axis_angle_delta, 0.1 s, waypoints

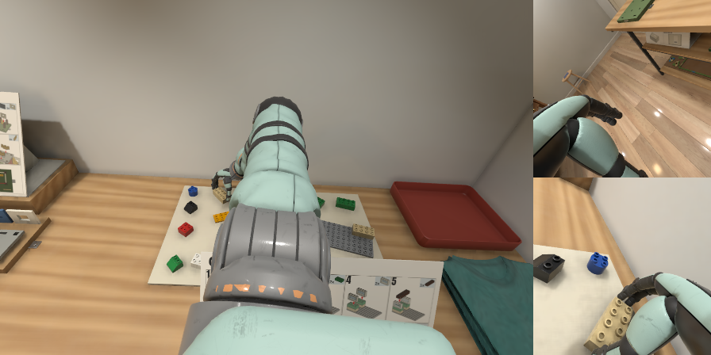R 221 -748 831, 14 15 -98, 72 -69 0, 64, tips 13 2 104, 20 77 105, 5 79 105. L 306 152 921, -5 0 -100, -100 0 5, 81, tips 13 10 103, 18 -89 104, 3 -89 105. Base. Head -84 38. Camera 34 -89 1446, 4 -78 -62, -99 -11 7

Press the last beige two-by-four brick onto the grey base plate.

right position: 0.0 0.0 -0.1; rotation: -0.25 -0.18 -0.95 0.3; gripper: 4.6; thumb: 0.0 0.7 0.0; index: 0.0 -0.7 0.0; middle: 0.0 -0.5 0.0
left position: 0.0 0.0 0.0; rotation: -0.22 -0.97 -0.01 0.1
base: 0.0 -0.1 0.0
head: 0.3 0.1
